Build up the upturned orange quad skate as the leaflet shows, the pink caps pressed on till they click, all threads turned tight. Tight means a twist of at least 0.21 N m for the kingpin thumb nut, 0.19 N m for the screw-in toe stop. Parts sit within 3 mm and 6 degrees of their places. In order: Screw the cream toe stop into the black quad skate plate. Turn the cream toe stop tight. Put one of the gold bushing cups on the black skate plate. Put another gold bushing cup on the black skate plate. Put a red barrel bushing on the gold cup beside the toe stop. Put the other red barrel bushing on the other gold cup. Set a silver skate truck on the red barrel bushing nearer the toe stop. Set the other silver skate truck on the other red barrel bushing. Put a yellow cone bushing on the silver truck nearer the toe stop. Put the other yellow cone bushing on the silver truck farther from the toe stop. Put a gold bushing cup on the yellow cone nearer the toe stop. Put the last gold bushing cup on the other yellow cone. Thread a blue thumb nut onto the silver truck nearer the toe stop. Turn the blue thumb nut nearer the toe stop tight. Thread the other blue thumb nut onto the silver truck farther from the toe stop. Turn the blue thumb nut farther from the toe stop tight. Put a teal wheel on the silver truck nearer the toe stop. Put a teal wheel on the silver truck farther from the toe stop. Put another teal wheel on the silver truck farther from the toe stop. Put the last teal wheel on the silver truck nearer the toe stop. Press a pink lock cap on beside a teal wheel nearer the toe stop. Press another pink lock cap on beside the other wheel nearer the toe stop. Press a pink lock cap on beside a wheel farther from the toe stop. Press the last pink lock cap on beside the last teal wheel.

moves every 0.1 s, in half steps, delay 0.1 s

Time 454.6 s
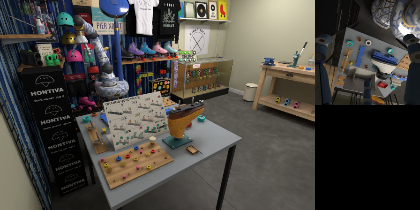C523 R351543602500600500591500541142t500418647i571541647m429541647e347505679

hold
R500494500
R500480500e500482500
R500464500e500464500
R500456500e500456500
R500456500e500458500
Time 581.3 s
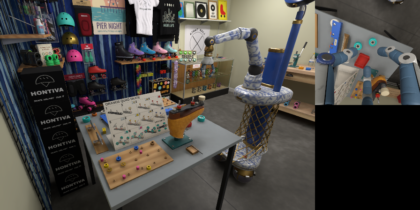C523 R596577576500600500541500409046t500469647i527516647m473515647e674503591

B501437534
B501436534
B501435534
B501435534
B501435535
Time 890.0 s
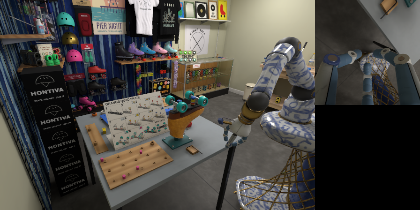C523 R587620413487596523564491576027t500478647i519511647m482511647e646515446

R503526458461508477500e438556576
R501516476476506485500e464538549
Re487514520
hold
hold
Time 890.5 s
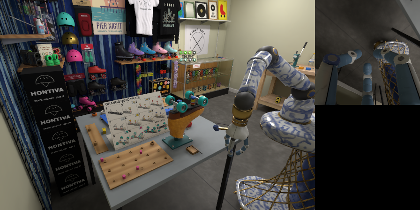C523 R588625405500600500567500574027t500478647i519511647m482511647e634526461

hold
hold
hold
R500500502
hold
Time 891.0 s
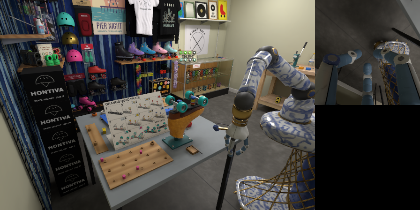C523 R588625405500600500567500574027t500478647i519511647m482511647e634526461

hold
hold
hold
hold
B500503498
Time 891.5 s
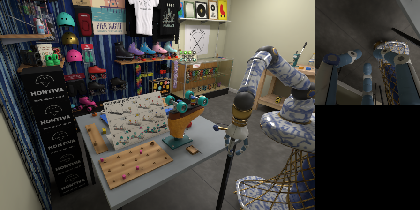C523 R588625405500600500567500574027t500478647i519511647m482511647e634526461

B501508494
B502514489
B503519485
B504523481
B504528478
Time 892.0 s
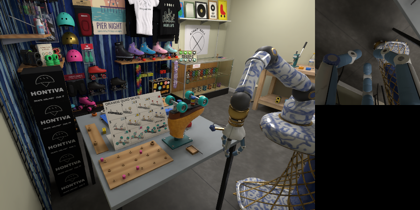C523 R583625404500600500570500572027t500478647i519511647m482511647e631526459

R500500500 B505533474
B506537471
B507540468
B507543465
B508547463
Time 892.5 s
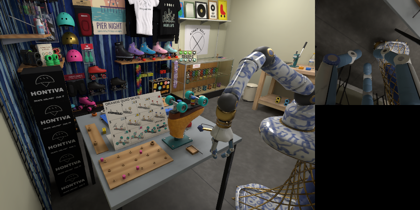C523 R568625402500600500577500564027t500478647i519511647m482511647e623525451

B508550461
B509552459
B509553457
B509554457
B509554457
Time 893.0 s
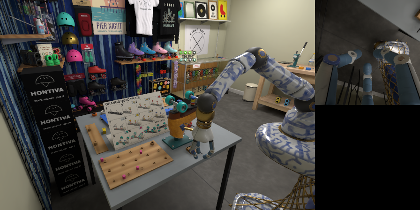C523 R547625401500600500586500551027t500478647i519511647m482511647e609526441

B510555456
B510554457
B509553458
B508551459
B508549461
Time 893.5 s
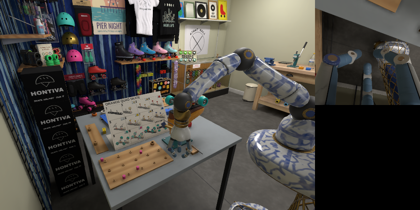C523 R524625403500600500593500536027t500478647i519511647m482511647e592526433

B508547463
B508545465
B507542467
B506537470
B505532474
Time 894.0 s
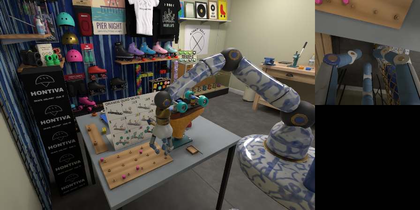C523 R506625408500600500597500524027t500478647i519511647m482511647e577526428

B504529477
B503524481
B503519485
B502514489
B501508493
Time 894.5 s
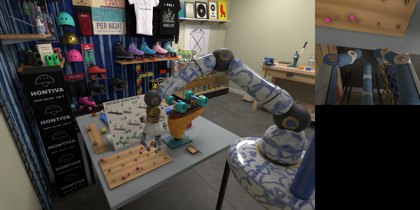C523 R497625412500600500599500516027t500478647i519511647m482511647e568526427

B501503497
hold
hold
hold
hold
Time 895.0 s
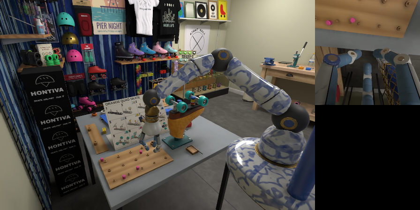C523 R496625412500600500599500515027t500478647i519511647m482511647e566526427

hold
R486504502500534500500
R474510507500570500500
R468520507500588500500
R468526507500594500500
R468532507500594500500
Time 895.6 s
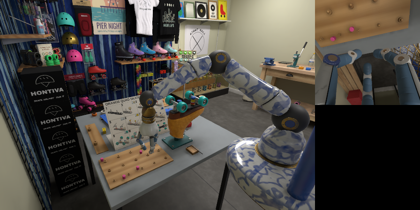C523 R491627414500600500596500473027t500478647i519511647m482511647e563528424

R470534505502594500500
R472536505502596500500
R470536505500596500500
R468536505500596500500
R470538505500596500500
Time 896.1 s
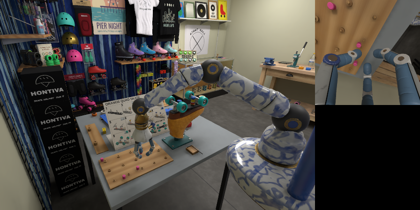C523 R483637416500600500539500408027t500478647i519511647m482511647e555536417

R476540503502592500500
R482538503502582500500
R490522500500550502500
R496506500500518502500
hold
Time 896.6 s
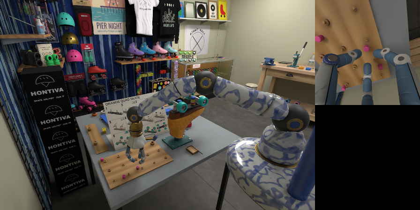C523 R477646416500600500466500406027t500478647i519511647m482511647e549546412

R500500500
R500504500
R500522500
R498544502
R496548502
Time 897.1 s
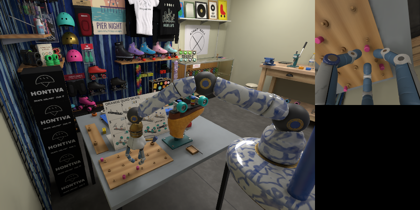C523 R477648417500600500464500407027t500478647i519511647m482511647e548547412

R500540500
R500528500
R500518500
R500510500
hold
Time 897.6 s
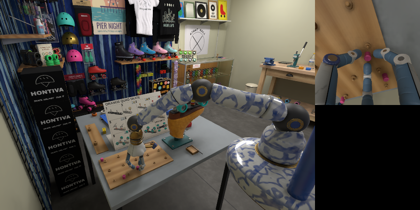C523 R476658417500600500465500406027t500478647i519511647m482511647e546554412

hold
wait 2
Rt500503500i497499500m503499500
R502498500t500506500i496498500m504498500
Ri495498500m504497500
R500498500t500506500i495497500m504497500
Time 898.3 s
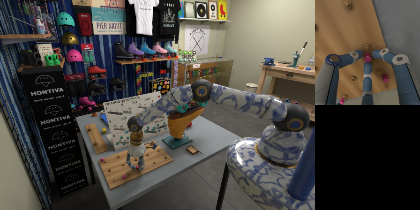C523 R476658417500600500465500406021t500482647i516510647m484509647e546554412

Rt500506500i495497500m505497500
Rt500506500i495497500m505498500
Rt500501500i498498500m501500500
Rt500505497i493496496m507496496
Rt500510494i487492492m513492492
Rt500514492i483490489m517490489
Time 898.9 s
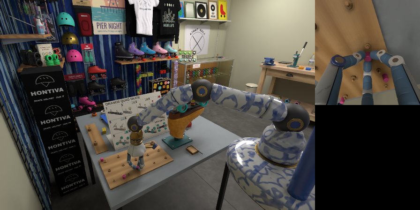C523 R476658417500600500465500406012t500487647i512507647m487507647e546554412

hold
hold
Rt500512494
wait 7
R500498500
R500484500
R502468500
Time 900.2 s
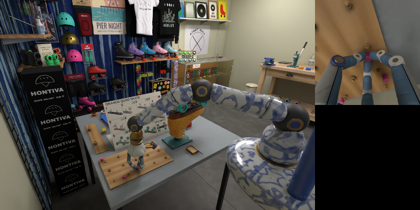C523 R476658417500600500465500406010t500488646i511507646m488506646e546554412

R508446498
R516426495
R536410493
R552404492
R558408492
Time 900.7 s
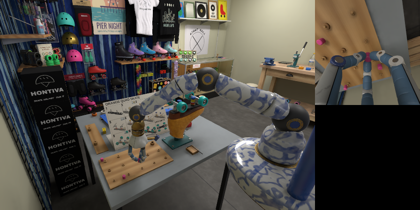C523 R480642416499600500465500406010t500488646i511507646m488506646e551539412

R558420492
R554450494
R548478494
R528494497
hold
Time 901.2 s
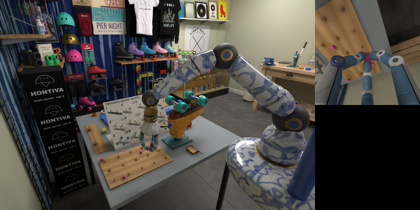C523 R495625413499600500464500407010t500488646i511507646m488506646e564519411

hold
hold
hold
B499497502
B498493506
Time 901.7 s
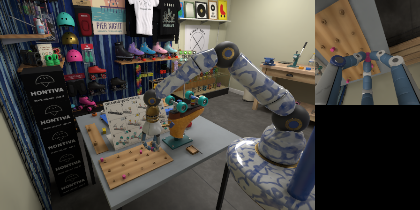C523 R496625413500600500464500407010t500488646i511507646m488506646e565519412

B497487510
B496482514
B495476519
B494471523
B492467526
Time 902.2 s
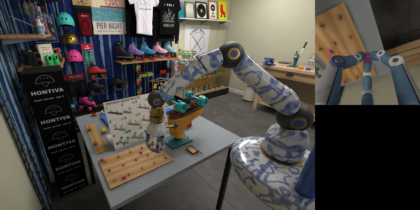C523 R502625410500600500469500405010t500488646i511507646m488506646e570519411

B491463529
B491459533
B491455536
B490451538
B489448540
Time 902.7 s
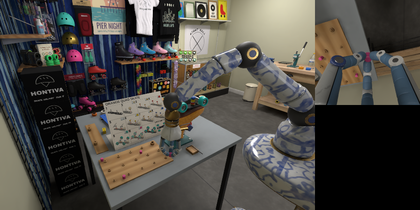C523 R519625403500600500480500402010t500488646i511507646m488506646e587519412

B489446542
B489444544
B488443545
B488442546
B488441547
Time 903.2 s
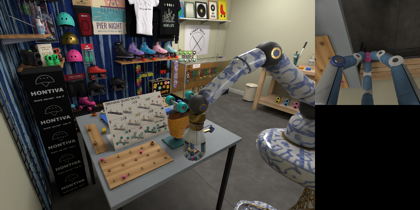C523 R543625397500600500496500400010t500488646i511507646m488506646e609519417

B488440547
B488441546
B488442545
R500500500 B488445543
B489447542
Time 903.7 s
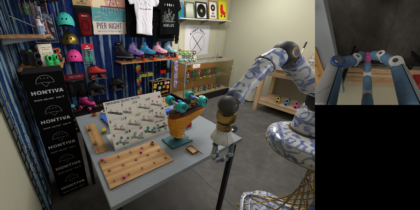C523 R571625395500600500513500401010t500488646i511507646m488506646e631519426

B490449540
Rm517492490 B490451538
B490455535
B491459533
B492463530
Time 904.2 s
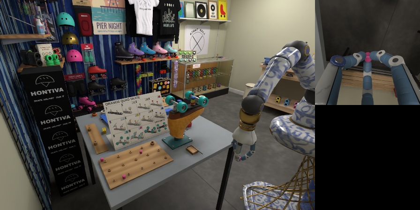C523 R594625397500600500528500404010t500488646i511507646m488507646e649519437

B493467526
B494472521
B495477517
B495482514
B497488510
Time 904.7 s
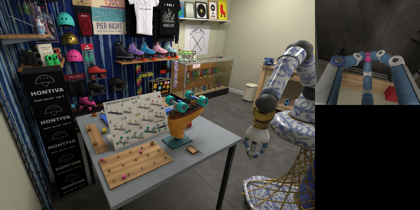C523 R608625400500600500537500407010t500488646i511507646m488507646e659519445

B498493506
hold
hold
hold
hold
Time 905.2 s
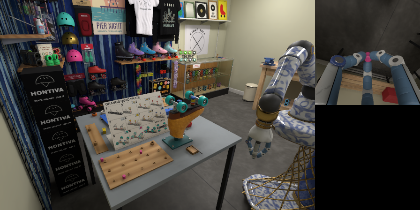C523 R611625401500600500539500408010t500488646i511507646m488507646e662519447

hold
B500499501
B502495504
B504488510
B507480516
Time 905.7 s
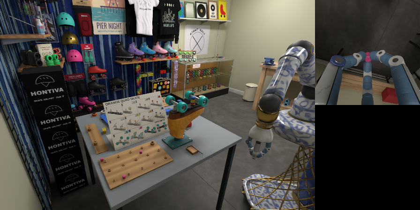C523 R611625401500600500539500408010t500488646i511507646m488507646e662519447

B509472522
B512466528
B515460533
B517454537
B518449541
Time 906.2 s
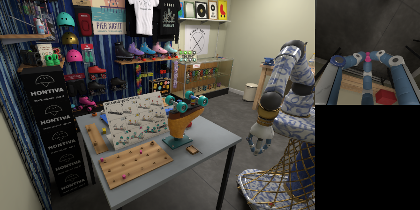C523 R616625407500600500548500413010t500488646i511507646m488507646e661519457

B520445545
B522441548
B524438551
B525436553
B525434554
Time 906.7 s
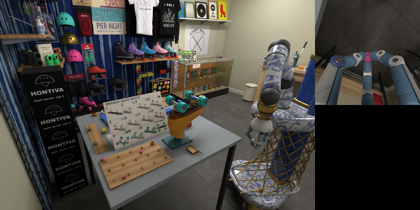C523 R622625420500600500563500423010t500488646i511507646m488507646e658519477

B525434554
B525434554
B525435553
B524435553
Rt500511494i483490489m516491490 B523438550
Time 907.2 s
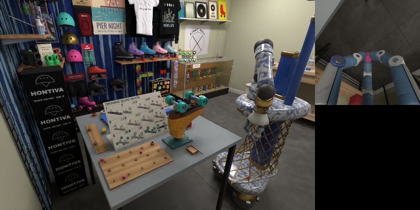C523 R627625436500600500578500437010t500488646i511507646m488507646e651519498

B522442548
B520446544
B518450541
B516455536
B514462531
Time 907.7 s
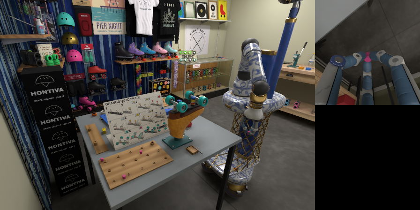C523 R628625449500600500587500451010t500488646i511507646m488506646e641519515

B512468526
B509474521
B506481515
B504489509
hold
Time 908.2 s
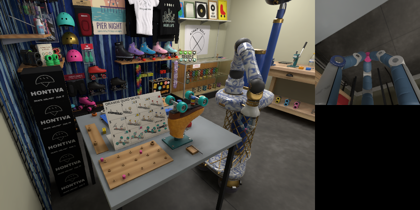C523 R628625455500600500591500459010t500488646i511507646m488506646e634519523

hold
hold
hold
hold
hold
R488494512498506498500
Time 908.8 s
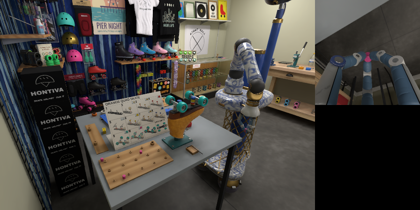C523 R628625455500600500591500459010t500488646i511507646m488506646e633519524

R475486529496512496500
R464474551492522492500
R458464569488534488500
R459456585485544484500
R461450595483550481500
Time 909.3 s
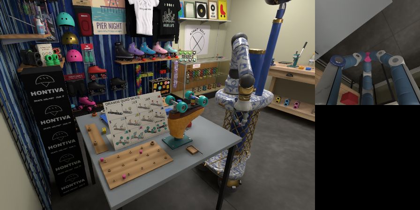C523 R621620466505600493583492445010t500488646i511507646m488506646e630510535

R463448597483556475500
R465450597485558470500
R463450595487558466500
R463452593489560462500
R459456589491562456500
